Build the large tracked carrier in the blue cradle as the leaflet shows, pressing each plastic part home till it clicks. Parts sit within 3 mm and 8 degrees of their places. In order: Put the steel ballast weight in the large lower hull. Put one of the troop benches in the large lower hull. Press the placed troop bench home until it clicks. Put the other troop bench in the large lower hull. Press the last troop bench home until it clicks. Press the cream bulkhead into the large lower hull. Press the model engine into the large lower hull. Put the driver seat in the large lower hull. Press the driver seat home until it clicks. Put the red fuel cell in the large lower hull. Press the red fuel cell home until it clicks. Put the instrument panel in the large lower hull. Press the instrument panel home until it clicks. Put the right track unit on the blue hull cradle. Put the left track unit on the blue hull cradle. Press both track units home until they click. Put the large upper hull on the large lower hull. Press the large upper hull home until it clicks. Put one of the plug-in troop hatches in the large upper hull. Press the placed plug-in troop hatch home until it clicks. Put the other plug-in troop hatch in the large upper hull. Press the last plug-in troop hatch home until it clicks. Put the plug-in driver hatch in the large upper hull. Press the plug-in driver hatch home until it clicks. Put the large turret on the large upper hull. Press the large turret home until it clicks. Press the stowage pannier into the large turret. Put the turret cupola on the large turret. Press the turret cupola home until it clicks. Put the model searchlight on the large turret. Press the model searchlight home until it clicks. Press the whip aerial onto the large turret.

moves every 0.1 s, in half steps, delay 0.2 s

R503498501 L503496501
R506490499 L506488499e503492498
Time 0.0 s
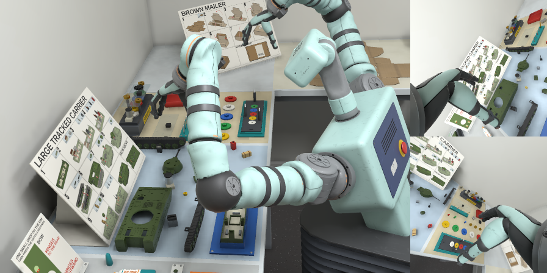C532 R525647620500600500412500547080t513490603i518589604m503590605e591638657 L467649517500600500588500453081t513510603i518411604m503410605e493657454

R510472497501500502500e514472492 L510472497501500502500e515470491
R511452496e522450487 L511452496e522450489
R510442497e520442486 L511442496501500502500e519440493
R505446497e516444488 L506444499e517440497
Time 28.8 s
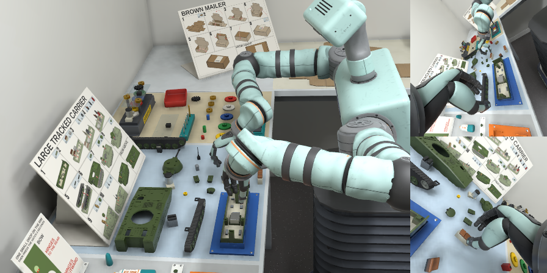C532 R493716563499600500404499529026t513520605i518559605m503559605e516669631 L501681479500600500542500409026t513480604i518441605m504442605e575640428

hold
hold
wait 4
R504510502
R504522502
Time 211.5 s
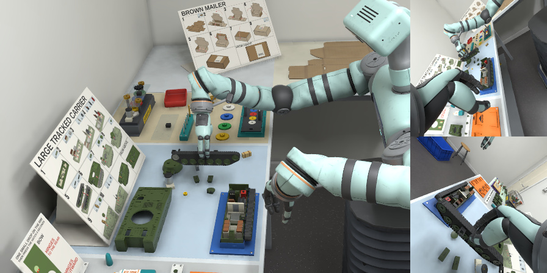C532 R482700553500600500487500401009t512528604i516550605m503550605e539689607 L524681459500600500542501409026t512480604i518441605m504441605e597635413

hold
hold
hold
hold
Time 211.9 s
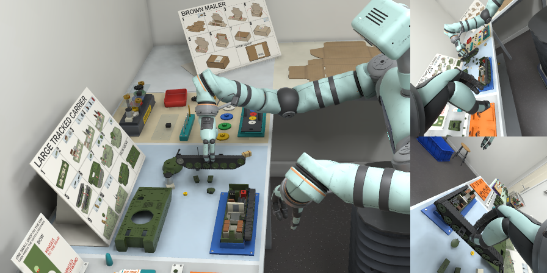C532 R484701550500600500487500401009t512528604i516550605m503550605e543689602 L526681456500600500542500409026t512480604i518441606m504441605e601635407

hold
hold
hold
hold
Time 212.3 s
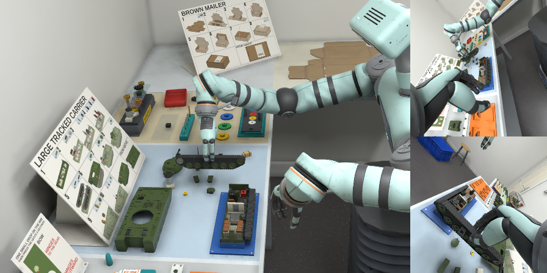C532 R484700550500600500487500401009t512528604i516550605m503550605e543689602 L526681456500600500542500409026t512480604i518441606m504441605e602634408

hold
hold
hold
hold
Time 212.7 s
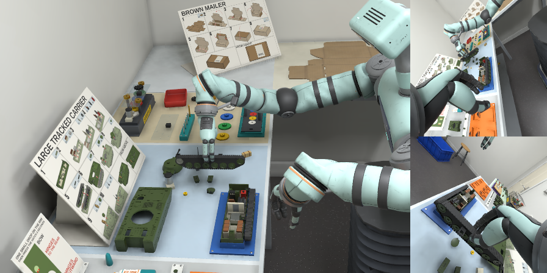C532 R484701550500600500487500401009t512528604i516550605m503550605e543689602 L526681456500600500542500409026t512480604i518441605m504441605e602634407

hold
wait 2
R504496495500508500500
R506496487500518500500
R506496478500530500500
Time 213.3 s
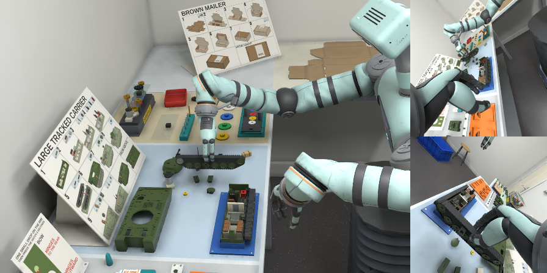C532 R484700550500600500487500401009t512528604i516550605m503550605e543689602 L526681456500600500542500409026t512480604i518441606m504441605e602634408

R506496471498540501500
R509498464498548501500
R509498460498552501500
R509496457498556501500
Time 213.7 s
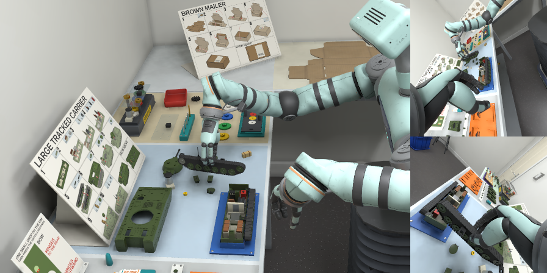C532 R485700545500600500466500406009t511528604i516550605m503550605e544692602 L526681456500600500542500409026t512480604i518441606m504441605e602634408

R509496457498556501500e501508474
R508496455498556501500e498504466
R508496455500556500500e495494464
R508496458500556500500e490476471
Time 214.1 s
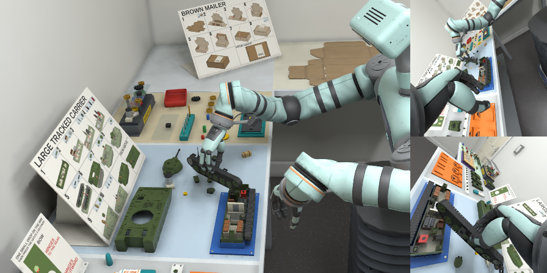C532 R486700534499600499427499432009t511528604i516550605m503550605e545694599 L526681456500600500542500409026t512480604i518441606m504441605e602634407

R508496458498556501500t502519493m501492496e486460476
R509496457498556501500e484446472
R509498457498556501500e486448462
R509504460498554501500e496466446
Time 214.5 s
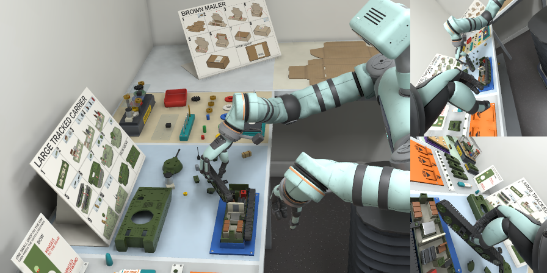C532 R487701524499600500405499468009t512528604i516550605m503550605e543689592 L526681456500600500542500409026t512480604i518441606m504441605e602634408

R507512465498548501500
R506524475498534501500
R506536487498520501500
R502534496
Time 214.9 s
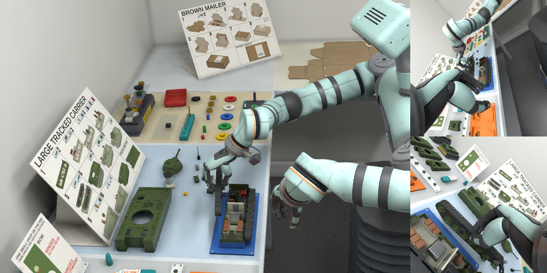C532 R488702516498600500400498502009t512528604i516550605m503550605e542682582 L526681456500600500542500409026t512480604i518441606m504441605e602634408

R503524501500502500500
R504514502
R504506502
hold
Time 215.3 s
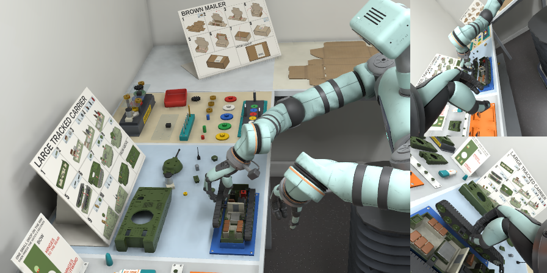C532 R489710514498600500401498512009t512527604i516549605m503550605e543685579 L526681456500600500542500409026t512480604i518441606m504441605e602634407

hold
hold
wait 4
R499502498
R496508498500502500500
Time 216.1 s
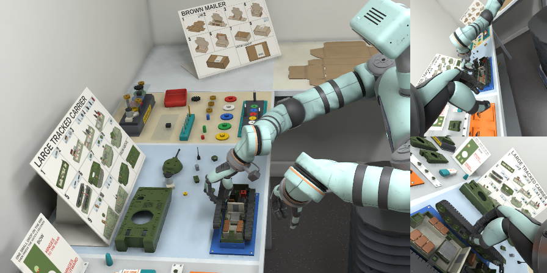C532 R489711515498600500401498512009t512527604i516549605m503550605e543686579 L526681456500600500542500409026t512480604i518441606m504441605e602634407

R497516499
R502522499
R504520502
R504512502
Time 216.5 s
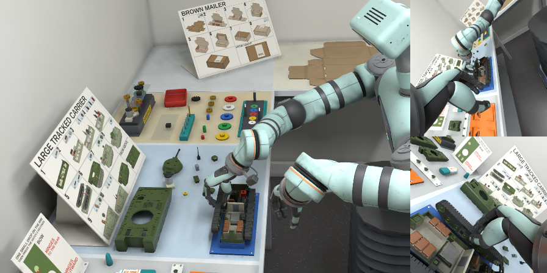C532 R488714514498600500401498513009t512527604i516549605m503550605e543686578 L526681456500600500542500409026t512480604i518441606m504441605e602634407

R501504502
hold
hold
R504496502
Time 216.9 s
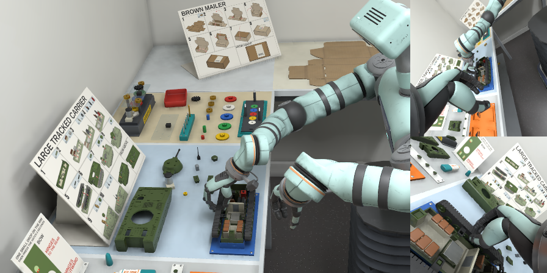C532 R488718514498600500401498512009t512527604i516549605m503550605e544688578 L526681456500600500542500409026t512480604i518441606m504441605e602634407

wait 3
R505498501502500499500
R510502501
R507504500
R504504502
